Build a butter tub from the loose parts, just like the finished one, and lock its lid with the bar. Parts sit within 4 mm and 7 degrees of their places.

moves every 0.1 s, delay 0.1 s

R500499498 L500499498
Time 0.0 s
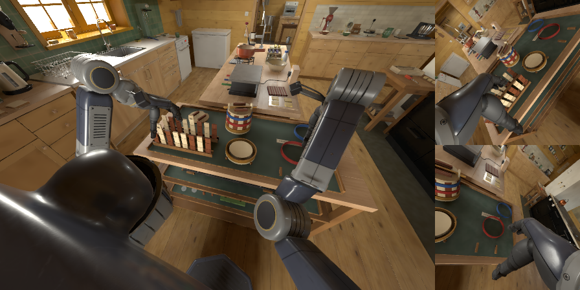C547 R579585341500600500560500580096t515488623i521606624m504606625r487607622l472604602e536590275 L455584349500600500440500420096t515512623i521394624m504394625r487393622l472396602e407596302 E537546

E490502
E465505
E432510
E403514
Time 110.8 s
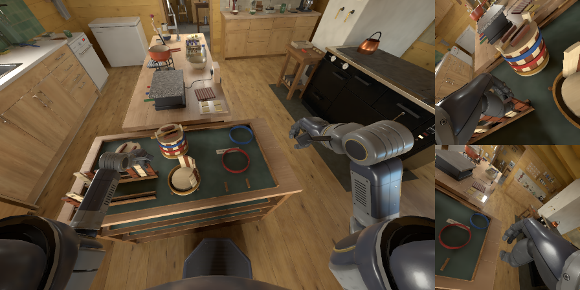C552 R567598329500598521501479598023t515528624i524566625m507566625r490540566l478539559e602614259 L410662343500600500517500401006t515464625i524444626m506443626r490460566l479461559e405623240 E500552

Lt501489496i499504498m500503498r500500497l500500498
Lt501487495i498506497m499505497
Lt502489496r500500497l501500497
L500493499t502488496i499507497m500507497r500500497
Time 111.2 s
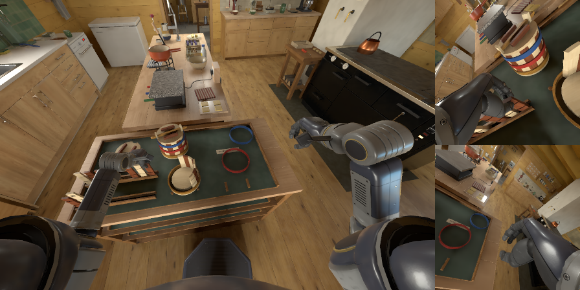C552 R567598329500598521501479598023t515528624i524566625m507566625r490540566l478539559e602614259 L410662343500600499517499401005t515462624i524443626m506442625r490460563l479461558e405623240 E500552

L500482499m500506498r500500497l501499497
L500473499500504500500r500500497
L500470499500511500500e479483505
L501474500500519500500t501488496i498507498r500499497l500500498
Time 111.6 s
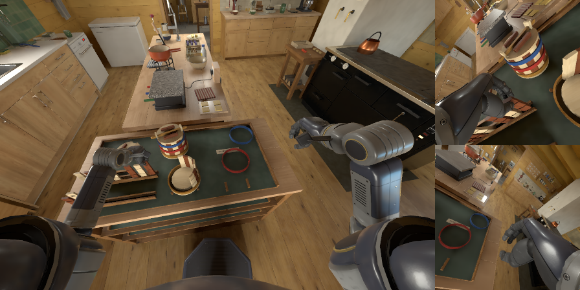C552 R567598329500598521501479598023t515528624i524566625m507566625r490540566l478539559e602614259 L409654343500600499513499401005t515463624i524444625m506442625r490460560l479460555e402621241 E500552

L504482501500527499500
L508490502500532499500
L512495504500533500500r499499499l500499498
L516498504500533500500
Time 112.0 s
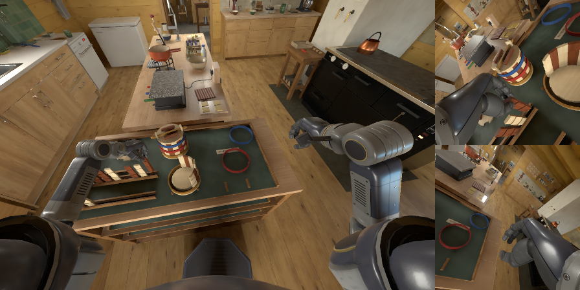C552 R567598329500598521501479598023t515528624i524566625m507566625r490540566l478539559e602615259 L412647344500600499472499404005t515463624i524444626m506442625r491460558l479460553e393612244 E500552

L517499504500533499500
L517499505500533499500r500499499l500499499
L517500505501533499500
L517500505501533499500e498486532
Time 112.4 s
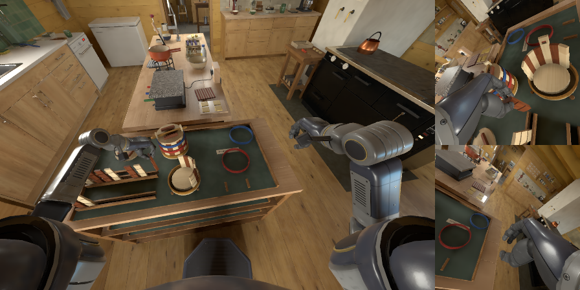C552 R567598329500598521501479598023t515528624i524566625m507566625r490540566l478539559e602615258 L419647346500600499429499429005t515463624i524444626m506442625r490459557l478459551e389606253 E500552

L517499504500533500500t502488496r500498499
L516499504500533500500
L517499505500533500500
L517499505500533500500
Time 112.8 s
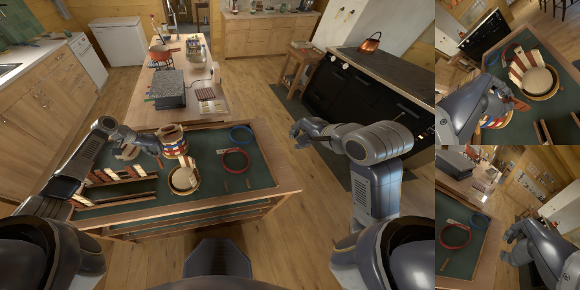C552 R567598329500598521501479598023t515528624i524566625m507566625r490540566l478539559e602614259 L426647349500600499404500471005t515463624i524444626m506442625r490457556l478458551e390601267 E500552

L517499505500533500500e515483540
L516499505501533500500e518482539
L516499504501533500500e522483539
L517500504500533500500e527483538
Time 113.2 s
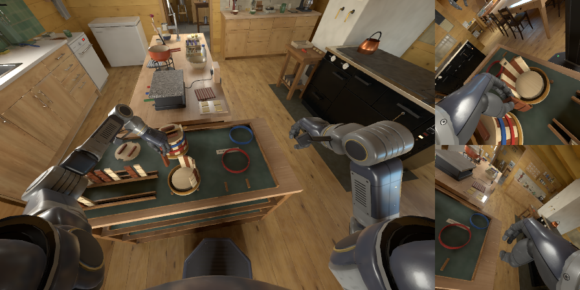C552 R567598329500598521501479598023t515528624i524566625m507566625r490540566l478539559e602615258 L433647351500600500402500521005t515463624i524444626m506442625r490457556l478458551e396594284 E500552

L517500505500533500500
L515501504500533500500
L512504503500533500500
L507508501500527500500
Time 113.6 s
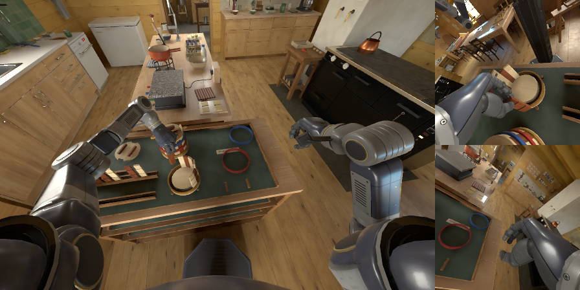C552 R567598328500598521501479598023t515528624i524566625m507566625r490540566l478539559e602615258 L440648354500600499424500565005t515463624i524444626m506442625r490457556l478458551e409587299 E500552

L503511499500519500500
L500510498500510500500
L499505498500504500500
hold
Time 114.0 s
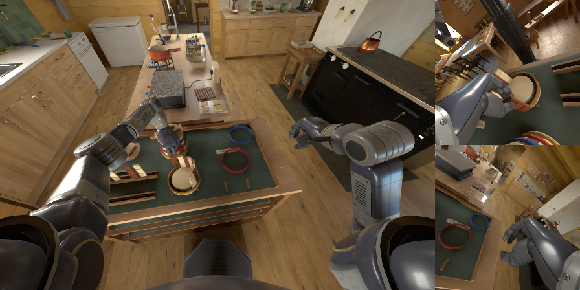C552 R567598328500598521501479598023t515528624i524566625m507566625r490540566l478539559e602614258 L441652354500600499442501582005t515463624i524444626m506442625r490457556l478458551e419585306 E500552

L499499498501500500500
hold
hold
hold
